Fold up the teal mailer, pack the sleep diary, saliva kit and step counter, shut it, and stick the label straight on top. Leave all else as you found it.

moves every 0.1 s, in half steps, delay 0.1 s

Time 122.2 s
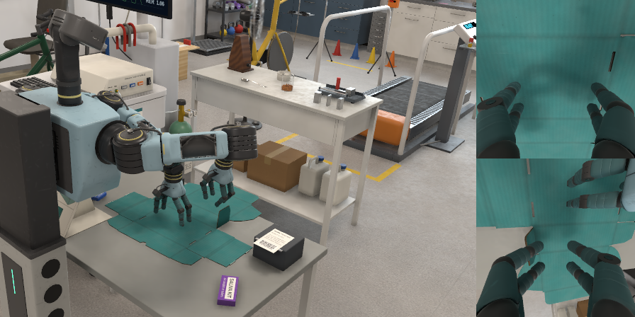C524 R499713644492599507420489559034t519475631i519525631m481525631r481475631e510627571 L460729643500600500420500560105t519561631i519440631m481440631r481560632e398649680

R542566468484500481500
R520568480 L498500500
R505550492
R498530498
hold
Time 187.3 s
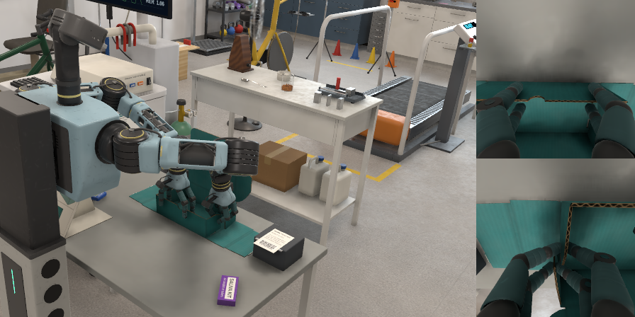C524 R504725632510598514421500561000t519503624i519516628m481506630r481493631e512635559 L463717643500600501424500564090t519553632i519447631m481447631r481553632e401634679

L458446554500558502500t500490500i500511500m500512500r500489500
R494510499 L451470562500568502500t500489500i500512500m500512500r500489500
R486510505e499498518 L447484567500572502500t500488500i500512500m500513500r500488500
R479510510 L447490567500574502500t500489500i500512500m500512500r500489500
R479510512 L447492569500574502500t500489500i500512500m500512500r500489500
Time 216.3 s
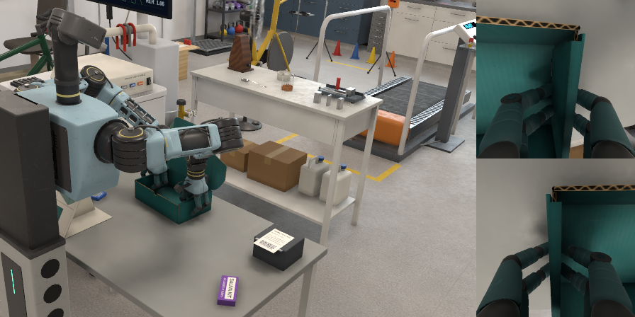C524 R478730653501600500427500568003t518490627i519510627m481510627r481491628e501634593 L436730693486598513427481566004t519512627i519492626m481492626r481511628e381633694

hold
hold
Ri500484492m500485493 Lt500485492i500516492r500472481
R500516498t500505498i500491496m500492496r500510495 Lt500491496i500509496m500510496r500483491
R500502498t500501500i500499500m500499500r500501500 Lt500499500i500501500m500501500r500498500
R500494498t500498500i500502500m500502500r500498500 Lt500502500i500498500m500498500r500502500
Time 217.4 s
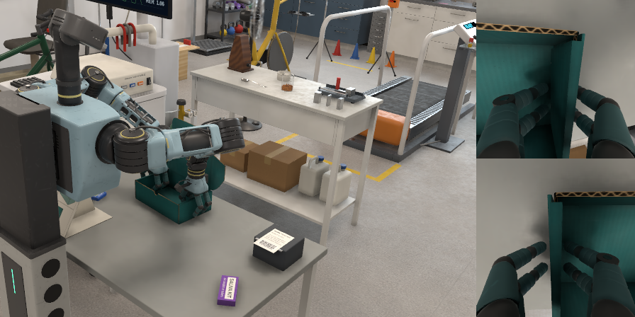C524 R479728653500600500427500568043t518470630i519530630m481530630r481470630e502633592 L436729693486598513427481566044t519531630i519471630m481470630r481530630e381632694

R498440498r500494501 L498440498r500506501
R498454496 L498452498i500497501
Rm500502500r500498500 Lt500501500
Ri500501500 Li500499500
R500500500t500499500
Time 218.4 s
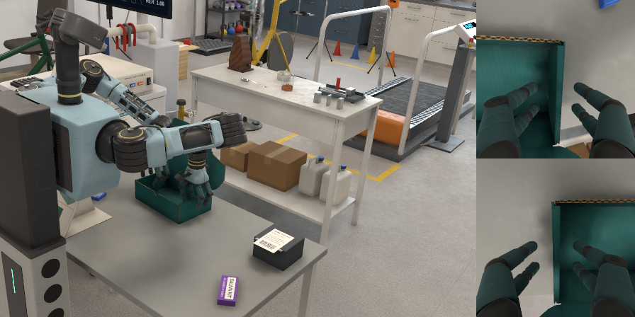C524 R479719653500600500427500568051t518466631i519533631m481534631r481466631e503627590 L436719693486598513427481566052t519534631i519466631m481466631r481534631e379625695

R500440498e500446500 L498438498e500446500
R500438498e500444500 L498438498e500446500
R500446500e498450502 L498446498e502450500
R498464500e498460504 L500464498e506460498
hold
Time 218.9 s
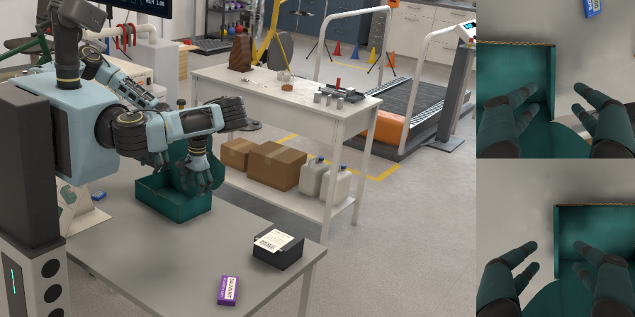C524 R479707653500600500427500568051t518466631i519533631m481534631r481466631e503615590 L436707693486598513427481566052t519534631i519466631m481466631r481534631e379614695

R498494498
hold
hold
hold
R510498457500492500500t500489500i500511500m500511500r500489500 L463498513498496498500t500511500i500489500m500489500r500511500
R525500416500484500500t500484500i500517500m500516500r500484500 L428498526498492494500t500522500i500477500m500477500r500523500e422506529
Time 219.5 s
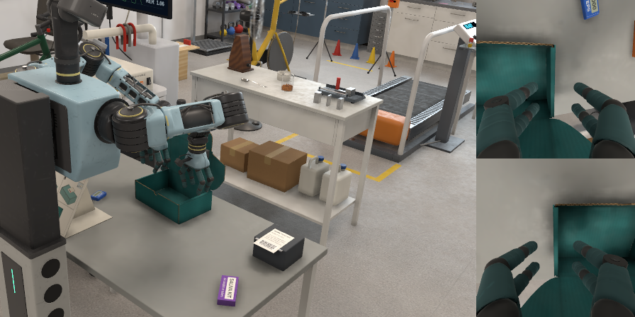C524 R479706652500600500426500567054t518464631i519535631m481535631r481465631e503614589 L435707694486598513427481565055t519536631i519465631m481465631r481535631e378612695

R533500385500478500500e542494396 L401498536495488492500t500525500i500473500m500473500r500527500e391510535
R534500377500476500500t500492500e539502384 L395500537495486492500t500518500
R532500375500474500500i500504500e531518371 L395500541496486494500t500510499e381518518
R536502377500474500500e521528364 L397500541496486494500t500504500
R536502377500474500500e510536355 L397502541496486494500
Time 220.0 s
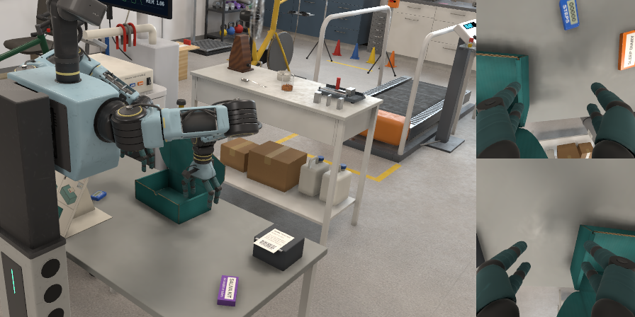C524 R486706629500600501416500555083t518450631i519550631m481550631r481451631e511615563 L416707701490599509421487559106t519561631i519439631m481439632r481561631e352615700

R536502377498476500500e494530354 L397502541496486494500e383520490
R536502375498476500500e480528353 L397504541496488494500e388524483
R536504375498476498500 L395508541496488494500e392524475
R536506377498476498500 L395512541498488494500
R536510377498478498500 L397514541498488496500
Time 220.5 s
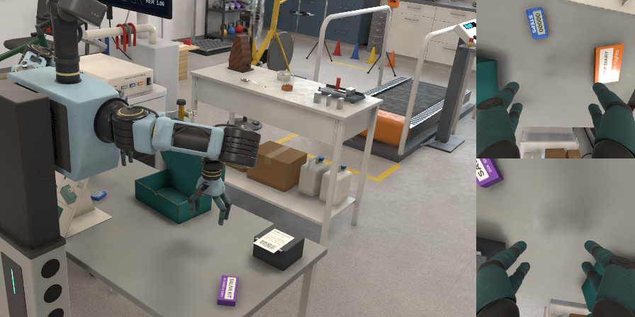C524 R494707603500600501408499538084t518450631i519550631m481550631r481451631e507620531 L394708710495600504415493552108t519562631i519438631m481438632r481561631e327618696

R536512377498480500500 L397516539498488496500
R536514377498480500500 L399518538496488496500
R538516376498480500500 L401522538498490496500
R536516377498480498500 L407530536498490496500
R536514377498480498500 L418540533498492496500
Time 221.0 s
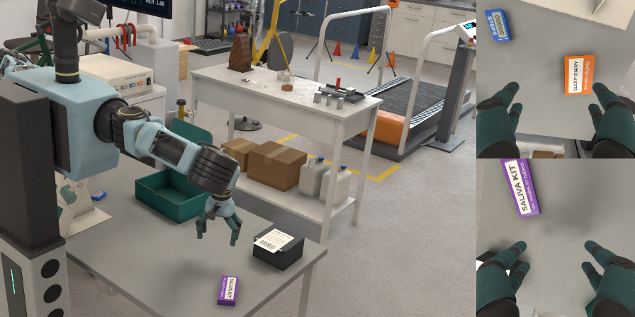C524 R503710574499600501402499522084t518450631i519550631m481550631r481451631e490623506 L370713719499600501410498544108t519562631i519438631m481438632r481561631e311621687

R536518377498480498500 L434548526498492496500
R533534387498482500500 L457550518
R528550403500484500500 L479546508
R519558438 L494532502
R509554467 L500520500
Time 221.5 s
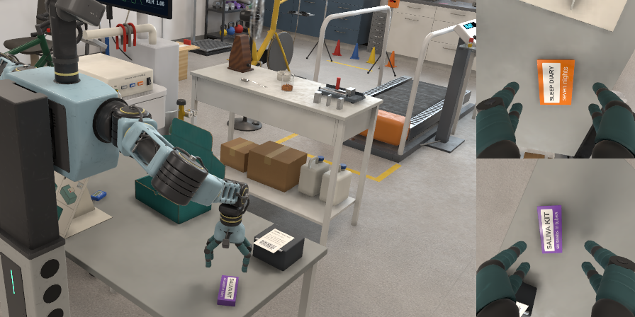C524 R510718552499600501400499509084t518450631i519550631m481550631r481451631e478620497 L361722723500600500409500541108t519562631i519438631m481438632r481562631e311623686

R503538490498498498500e527494516
R500524498e523494514 L500504498
R498510500e515494509
Re506496503
hold
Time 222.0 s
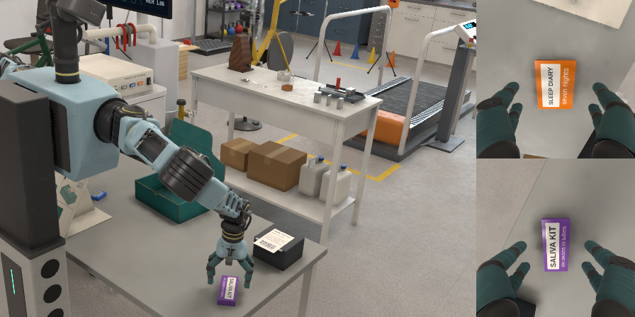C524 R510724551500600500400500508084t518450631i519550631m481550631r481451631e482619500 L361724723500600500409500541108t519562631i519438631m481438632r481562631e311623687

hold
hold
R498518498t500505500i500494500m500495500r500506500 L500518498t500495500i500505500m500504500r500495500
R498536500e532498521 L500536498
R498546500t500505500m500495500e539500529 L500546498r500495500
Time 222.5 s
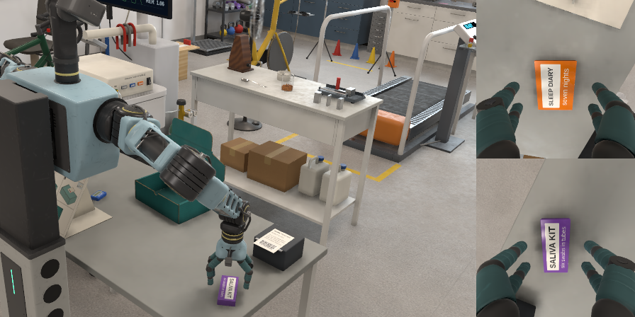C524 R510726551500600500400500508077t518453631i519547631m481547631r481454631e484619501 L361726723500600500409500541101t519559631i519441631m481441632r481558631e313624688

R498542500t500505500i500494500m500495500r500505500e537500529 L500542498t500496500i500504500m500503500r500495500
R498530500t500505500i500494500m500495500r500506500e524502524 L500530498t500496500i500504500m500503500r500495500e513512507
R498520498t500505500m500495500e517500515 L498518498t500496500i500504500m500503500r500495500e508514503
Rt500505500i500495500m500495500r500505500 L498508498t500496500i500504500m500503500r500495500
R498504498t500505500i500495500m500495500r500505500 Lt500496500i500504500m500503499r500495500
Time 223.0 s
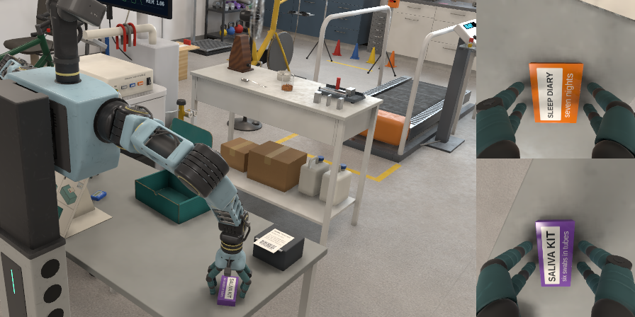C524 R510733551500600500400500508062t518461631i519539631m481540631r481461631e490620506 L361733723500600500409500541089t519553631i519447631m481446632r481551631e316626689

Rt500505500i500495500m500495500r500505500 Lt500496500i500504500m500503499r500495500
Rt500505500i500495500m500495500r500505500 Lt500496500i500504500m500503500r500495500
Rt500505500i500495500m500495500r500505500 Lt500496500i500505500m500505500r500495500
Rt500505500i500495500m500495500r500505500 Lt500496500m500505500r500495500
Rt500505500i500495500m500495500r500505500 Lt500496500i500505500r500495500
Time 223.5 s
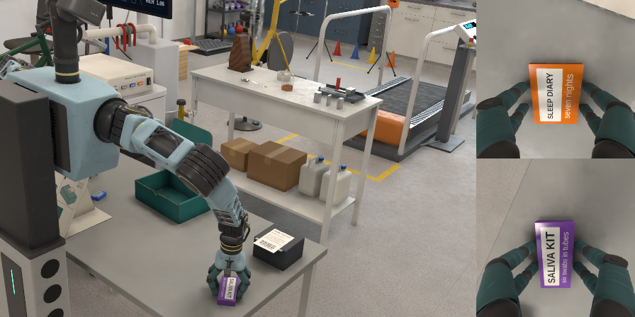C524 R510733551500600500400500508050t518467631i519533631m481534631r481467631e490620506 L361733723500600500409500541079t519547631i519452631m481451631r481545631e316626689

Rt500505500i500495500m500495500r500505500 Lt500496500i500505500m500505500r500495500
Rt500499500i500500501m500495500r500501500 Lt500496500i500505500m500505500r500495500
Rt500503499i500494499m500494499r500506499 Lt500496500i500500499m500505500r500499500
Rt500508499i500487498m500488498r500512498 Lt500496500i500499500m500501500
Rt500512498i500482496m500483496r500518496 Lt500498500i500505500m500505500r500494500
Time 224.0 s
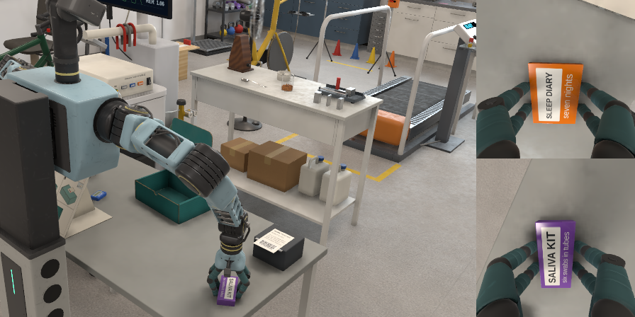C524 R510733551500600500400500508045t518470631i519531631m481531631r481470631e490620506 L361733723500600500409500541072t519542631i519454631m481454631r481543631e316626689

Lt500494500i500514500m500512500r500487500
Lt500490499i500521499m500519499r500481498
Ri500483496 Lt500489499m500519499
R498492500 L498492498r500481498
R498454500 L500454498
R499414506502502500500 L506414496
R496396530502510500500 L531398483500504500500
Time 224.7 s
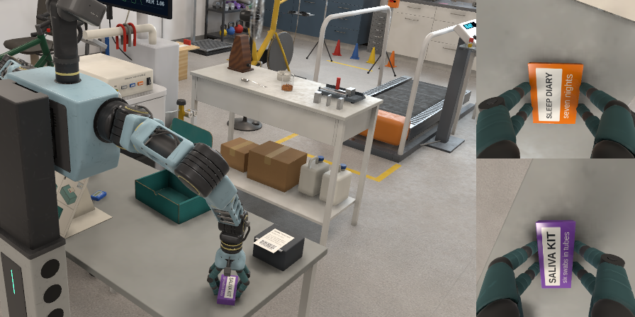C524 R510729552500600500400500509044t518470631i519531631m481531631r481470631e486618503 L361729723500600500409500541069t519542631i519457631m481456631r481541631e312624687

R491404561500516500500 L558406469500508500500
R490426595500524500500 L589430457500510500500
R490446617500528500500 L608450451500512500500
R488458625500532502500 L618464446500514500500e559492539
R486462628500532502500 L618466444498514500500
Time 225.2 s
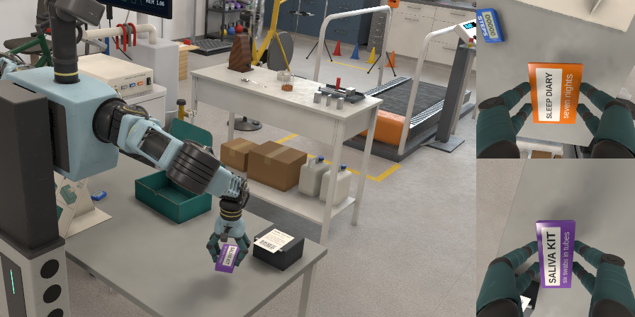C524 R508711571500600500403500526044t518470631i519531631m481531631r481470631e490619507 L380712714500600501412500547069t519542631i519457631m481456631r481541631e316622690

R485462628500532500500 L616466442498514500500
R483464628502532500500 L615468440500514500500
R483472628502532500500 L615472440500514498500
R485480630502530500500 L617480440500514498500e605496529
R485484630502528500500 L618488442500512498500e610500523
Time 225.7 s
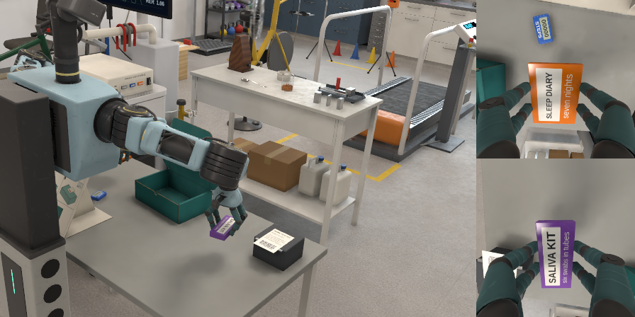C524 R505705596500600500411500546044t518470631i519531631m481531631r481470631e505623527 L403706703500600501417499556069t519542631i519457631m481456631r481541631e335621698

R485486630502528500500e543508627 L620494442500512498500e620502514
R483488630502528500500 L619498440498512498500e621508506
R484488626502526500500 L619500440500512498500e626512496
R485490608502522500500 L617502440500512498500e625516486
R489492583502518500500 L615506440500512498500e619518478
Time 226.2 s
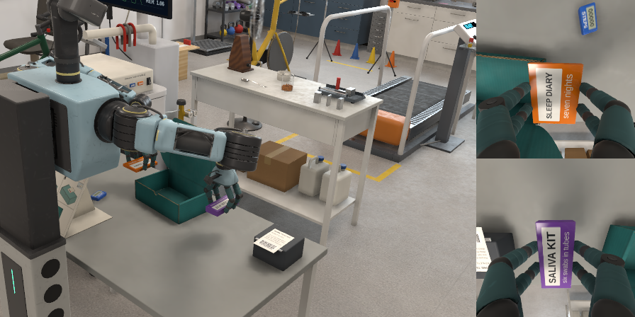C524 R502702627500600500424500565044t518470631i519531631m481531631r481470631e511624554 L432705690499600500423499564069t519542631i519457631m481456631r481541631e362623699

R492496549 L606524445500510498500e614528468
L592548452500508498500e597536464
L560582469500506498500
L529606484
L506604498
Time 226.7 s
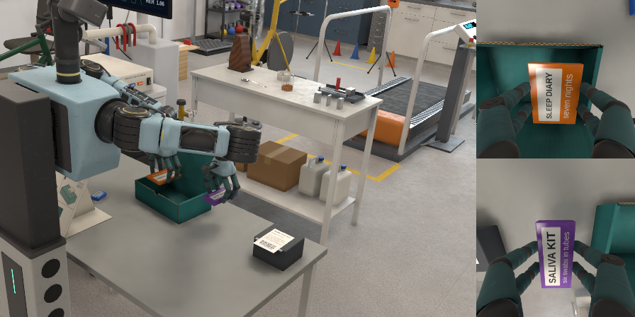C524 R501702633500600500427500568044t518470631i519531631m481531631r481470631e511626560 L450715681499600500427499568069t519542631i519457631m481456631r481541631e381631693

L496588502
L494562502
L494542502
L496524500
L496514500
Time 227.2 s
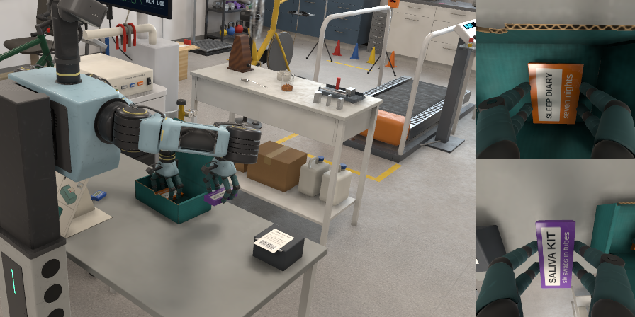C524 R501702633500600501427500568044t518470631i519531631m481531631r481470631e511626560 L450731681500600500427500568069t519542631i519457631m481456631r481541631e383639689

hold
hold
hold
hold
hold
Lt500495500i500509500m500509500r500491500
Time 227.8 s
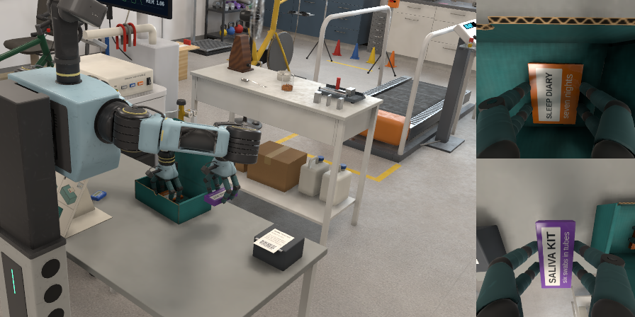C524 R501702633500600500427500568044t518470631i519531631m481531631r481470631e511626560 L450732681500600500427500568072t519542631i519455631m481454631r481542631e383640689

Lt500499500i500499500m500499500r500499500
Lt500502500i500498500m500498500r500502500
Lt500504500i500496500m500496500r500504500
Lt500512500i500490500m500490500r500512500
Lr500512500
Lt500507500i500494500m500495500r500508500
Li500499500
hold
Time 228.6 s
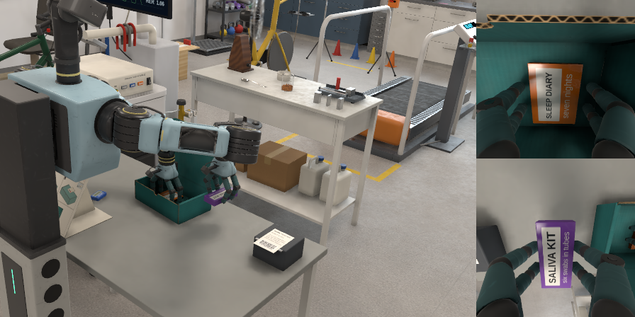C524 R501702633500600500427500568044t518470631i519531631m481531631r481470631e511626560 L450732681500600500427500568091t519553631i519447631m481446631r481553631e383640689

Lm500501500
L498476500
L498434500e489458517
R474502500 L498394500
R430508502 L496372498
R391514511 L476384498500496500500
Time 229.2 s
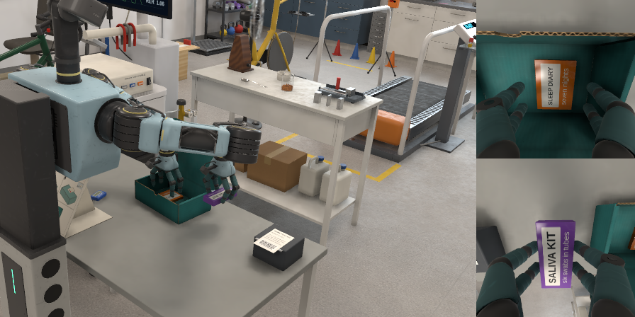C524 R495703633500600500427500568044t518470631i519531631m481531631r481470631e511626561 L450715681500600500427500568091t519553631i519447631m481447631r481553631e381631693

R372514529 L442410499500488500500
R376510552 L407446498500478500500e420460533
R388504576 L381478496500472502500
R408502596e462514618 L369498495498470502500
R431502612e450512621 L365504493498470502500
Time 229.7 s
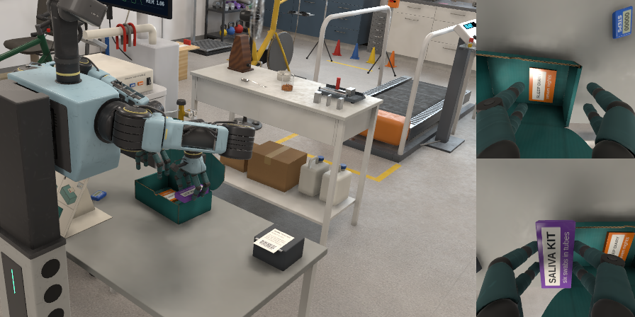C524 R472705645500600500427500568044t518470631i519531631m481531631r481470631e507630579 L432706681501600501418500557091t519553631i519447631m481447631r481553631e363623699

R454514618e441516613 L367504493498470502500
R471534613e434526602 L367504491498470502500
R483566588 L367512491498472502500
R492598551 L369520491500474502500
R500610520 L377538492500478502500
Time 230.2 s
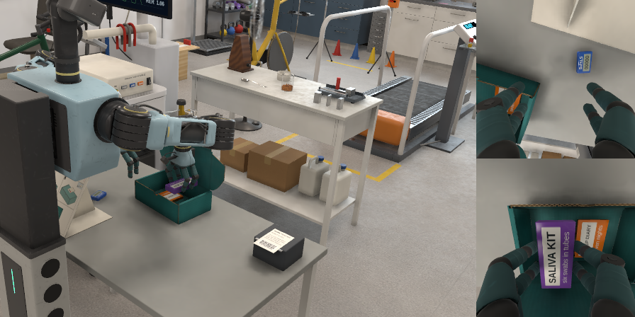C524 R465718667500600499427500568044t518470631i519531631m481531631r481470631e494637599 L401709679501600500407501536091t519553631i519447631m481447631r481553631e336622698

R504600502 L391560491500480502500
R504576498 L419570493500486502500
R504552498 L453568494
R504532498 L482552498
R504518498 L496532496
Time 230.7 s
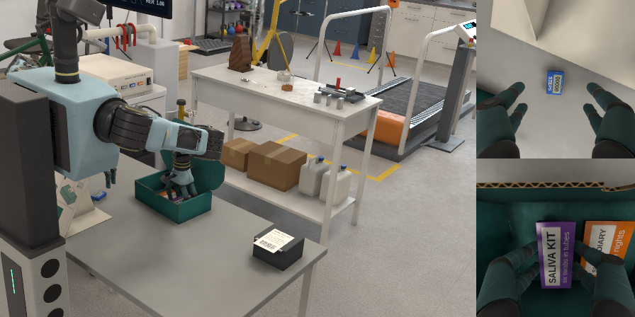C524 R465731667500600500427500568044t518470631i519531631m481531631r481470631e488645601 L388722678500600500404500529091t519553631i519447631m481447631r481553631e324627694

R502510496 L500516498
hold
hold
hold
hold
L502498498
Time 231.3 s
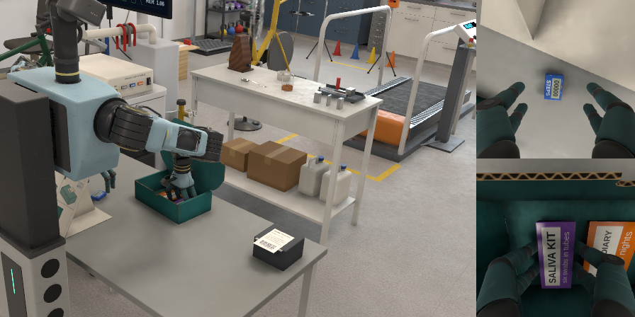C524 R465732667500600500427500568044t518470631i519531631m481531631r481470631e488646601 L388724678500600500404500529091t519553631i519447631m481447631r481553631e325628694

R502498498
R504498496 L504498498
hold
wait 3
Rt500505499i500491498m500492499r500508498 L503518494500510500500t500495500i500505500m500505500r500496500
Rt500499500i500499500m500499500r500499500 L505536492500520500500
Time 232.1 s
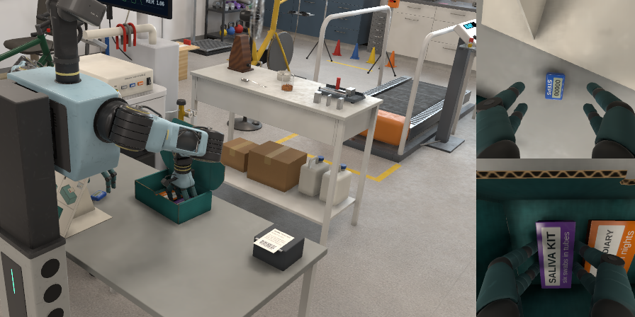C524 R466732667500600500427500568044t518470631i519531631m481531631r481470631e488646601 L388724678500600500404500529090t519553631i519447631m481447631r481553631e326628695

Rt500498500i500502500m500502500r500498500 L505544492500520500500t500495500r500496500
R500492498t500496500i500504500m500504500r500496500 L503540494t500495500i500505500m500505500r500496500e516522503
R500452498t500490500i500510500m500511500r500490500e516472501 L502530496t500495500i500505500m500505500r500496500
R500408498t500489500i500511500m500511500r500489500e530450496 L500520498t500495500m500505500r500496500
R502376496t500493500i500507500m500507500r500492500e536436493 Lt500495500i500505500m500505500r500496500
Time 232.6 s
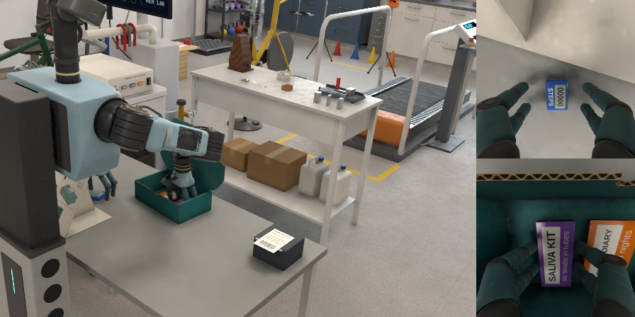C524 R466726667500600501427500568061t518461631i519539631m481539631r481462631e491642600 L389733678500600500408500539074t519545631i519454631m481455631r481547631e330632695

R505368492m500502500r500497500 Lt500495500i500505500m500505500r500495500
R526382472 Lt500495500i500505500m500505500
R548402450 Lt500495500i500505500m500505500r500495500
R572428426 Lt500495500i500505500m500505500r500495500
R587446413 Lt500495500i500505500m500505500r500495500
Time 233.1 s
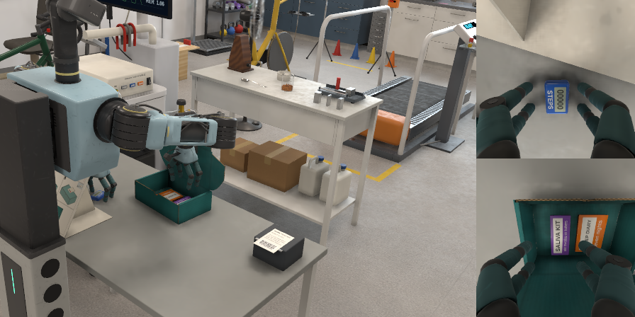C524 R471704662500600501427499568067t518458631i519541631m481541631r481459631e501630591 L389733678500600500408500539062t519538631i519460631m481460631r481542631e330632695

R595456406e550468400 Lt500495500i500505500m500505500r500495500
R594462404 Lt500495500i500505500m500505500r500495500
R594462404 Lt500495500i500505500m500505500r500495500
R591464406 Lt500495500i500505500m500505500r500495500
R580468419 Lt500495500i500505500m500505500r500495500
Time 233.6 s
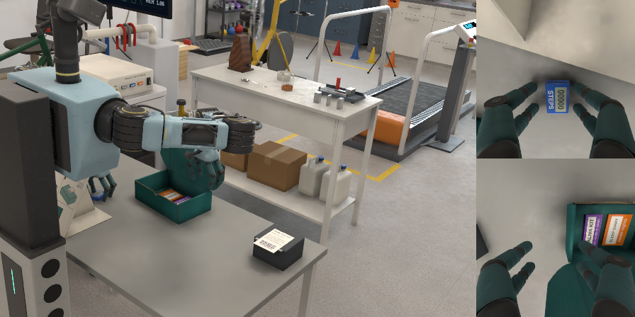C524 R493694641500600501427499568067t518458631i519541631m481541631r481459631e511624567 L389733678500600500408500539047t519530631i519467631m481468631r481534631e330632695

R561476437 Lt500495500i500505500m500505500r500495500
R537486463 Lt500495500i500505500m500505500r500495500
R517492483 Lt500495500i500505500m500505500r500495500
Lt500495500i500505500m500505500r500495500
Lt500495500i500506500m500505500r500495500
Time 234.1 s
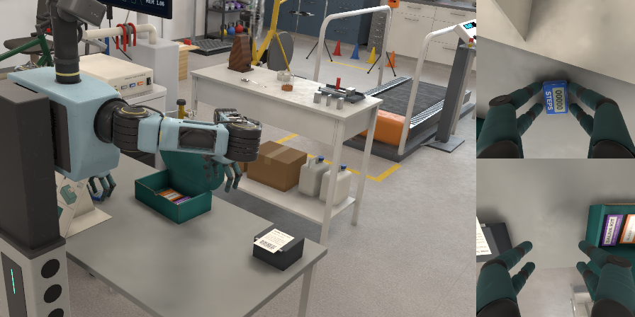C524 R501691633500600501427499568067t518458631i519541631m481541631r481459631e512623558 L389733678500600500408500539035t519524631i519473631m481474631r481528631e330632695

Lt500500499i500501500m500505500r500494500
Lt500501500m500505500r500499500
Lt500496499i500506499m500505499r500495499
L498500498t500490498i500513497m500510497r500489497
R498500498 L496502498t500486496i500519494m500516494r500482494
Lm500516494r500482494
Lm500516494
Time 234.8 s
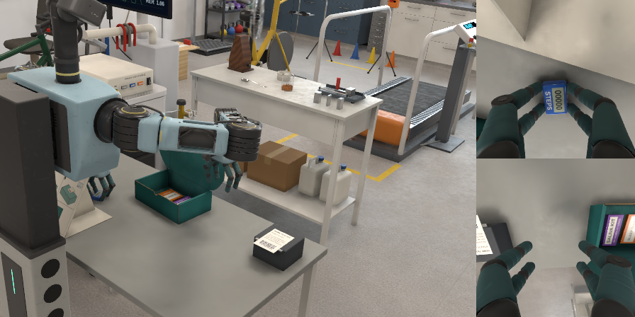C524 R501691633500600500427500568067t518458631i519541631m481541631r481459631e512623558 L389733678500600500408500539031t519521631i519475631m481477631r481524631e330632695

Lr500484495
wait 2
L500456498
L506414500
L530390502500506500500
R498498498 L556398501500512500500
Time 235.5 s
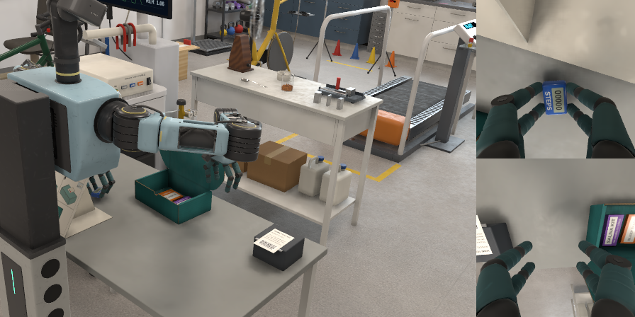C524 R501691633500600500427500568067t518458631i519541631m481541631r481459631e512623558 L390722678500600500408500539031t519521631i519475631m481477631r481524631e326628695

L587418503500516500500
L609436503500520500500
L621448504500522500500e614486525
L623454504500522500500e616484518
L625464504500522500500e617486510
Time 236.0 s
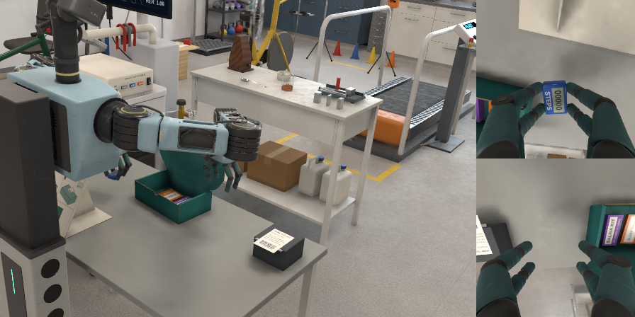C524 R501691633500600500427500568067t518458631i519541631m481541631r481459631e512623558 L410709679500600500414500551031t519521631i519475631m481477631r481524631e345625700

Re500494504 L625476504500520498500
L627490504500520498500
L627500506500520498500
L623518504502520498500
L611536503502518498500
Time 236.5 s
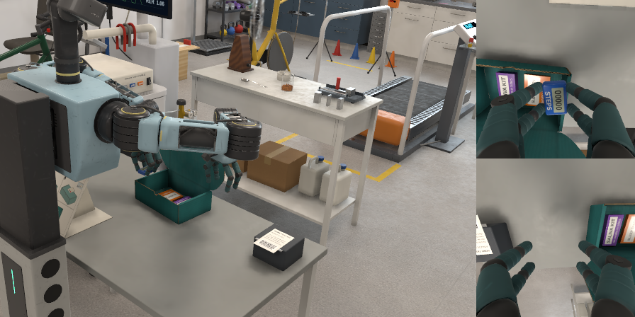C524 R501691633500600500427500568067t518458631i519541631m481541631r481459631e512622558 L437706680499600500423500563031t519521631i519475631m481477631r481524631e370625697

L576570502
L538596503
L510600501
L498584502
L494560502
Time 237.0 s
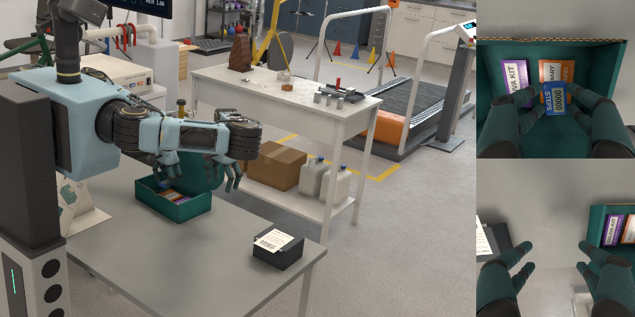C524 R501691633500600500427500568067t518458631i519541631m481541631r481459631e512622558 L451723681499600500427500568031t519521631i519475631m481477631r481524631e382636691

L494542500
L496526500
L496514500
hold
L496502498
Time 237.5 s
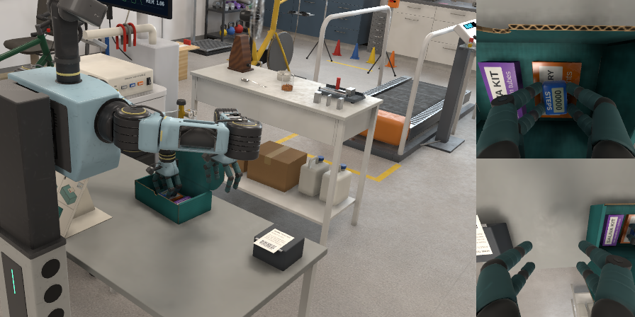C524 R501691633500600501427500568067t518458631i519541631m481541631r481459631e512622558 L450729681500600500427500568031t519521631i519475631m481477631r481524631e382640689

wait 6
L496498500
hold
hold
L498500500
hold
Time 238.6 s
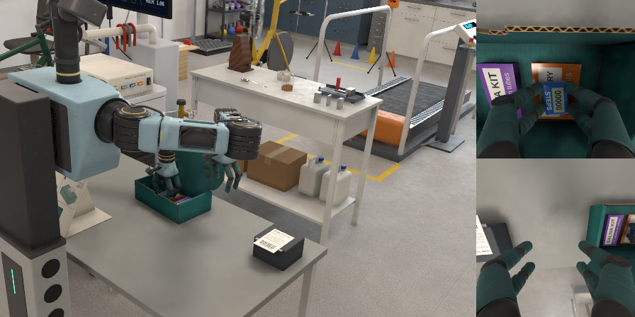C524 R501691633500600501427500568067t518458631i519541631m481541631r481459631e512622558 L450730681500600500427500568031t519522631i519474631m481477631r481525631e382640690

Lt500492498i500514496m500512496r500488497
Lt500497499i500505499m500504499r500496499
Lt500501500i500499500m500499500r500501500
Lt500503500i500497500m500497500r500503500
Lt500505500i500495500m500495500r500505500
Lt500512500i500489500m500489500r500511500
Li500493500m500491500r500508500
Lt500507500i500496500m500494500r500505500
Lt500502500r500501500
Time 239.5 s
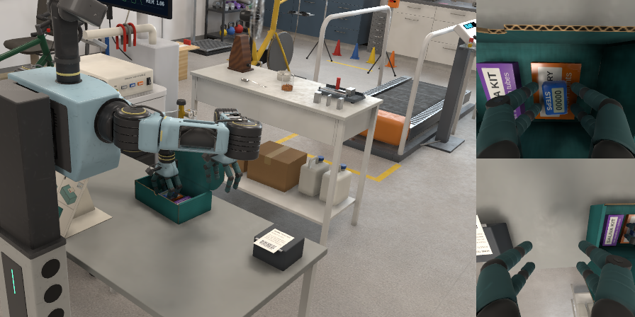C524 R501691633500600500427500568067t518458631i519541631m481541631r481459631e512622558 L450730681500600500427500568052t519533631i519465631m481467631r481534631e382640690

L498498500i500501500
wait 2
L498492500e502490502
L498460498e497474510
L498422498e490456519
L498394500e486446521
